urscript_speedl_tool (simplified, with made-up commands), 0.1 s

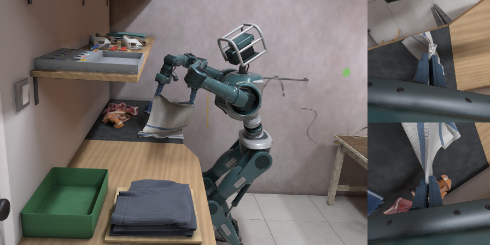R -122 484 2010, -31 95 -2, -43 -16 -89, 4. L 78 482 1904, -16 99 0, -45 -8 -89, 5. Base. Camera 1516, 2 31 95, 100 -6 0

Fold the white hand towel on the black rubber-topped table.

right: speedl(in_tool([-0.010, -0.102, -0.145, -0.03, -0.02, 0.65]), a=5)
right: rq_move(240)
left: speedl(in_tool([0.024, 0.032, -0.119, -0.02, -0.12, 0.53]), a=5)
left: rq_move(240)
set_base([0.000, 0.000, 0.00])
